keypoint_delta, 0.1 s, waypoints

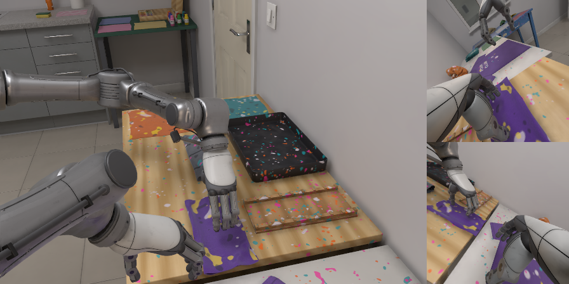R -107 494 446, -3 99 14, 97 0 22, 77, tips 11 4 134, 25 98 136, 6 98 135, -11 98 132. L -18 573 674, -2 100 -2, -23 1 97, 70, tips 12 -8 134, 25 -94 135, 7 -94 135, -11 -95 132. Base. Camera 1427, -2 49 87, 100 4 0

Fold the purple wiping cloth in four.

R499500500499501499508499499t500500500i500499500m500500500r500500500 L500506500501500494499500503t500501500i500500500m500500500r500499500
